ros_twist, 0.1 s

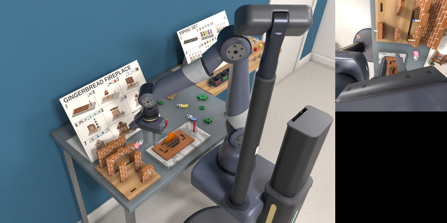R 310 238 151, 0 0 -100, 93 37 0, 26. Base. Camera -394 841 1060, 55 -54 -63, -70 -71 0

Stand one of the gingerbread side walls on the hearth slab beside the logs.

twist: {linear: {x: 0.041, y: 0.161, z: 0.005}, angular: {x: 0.02, y: 0.03, z: -0.94}}
gripper: {position: 0.026}
cmd_vel: {linear: {x: 0.000, y: 0.000}, angular: {z: 0.00}}
